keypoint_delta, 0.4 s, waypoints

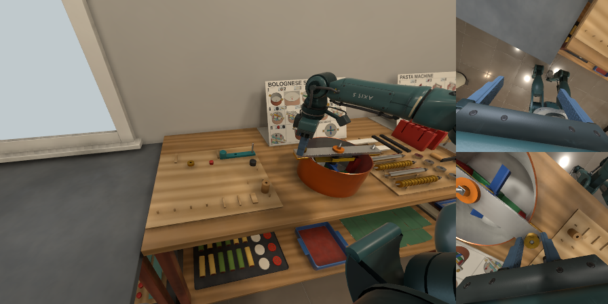R 252 342 488, 0 100 -1, -53 -1 -85, 36. L -333 167 50, 0 100 0, 91 0 41, 110. Base. Head -24 36. Camera 477, 0 59 81, 100 0 0

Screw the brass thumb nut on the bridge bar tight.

R501500499466500508534500492 L500500500 B500500500 E499500
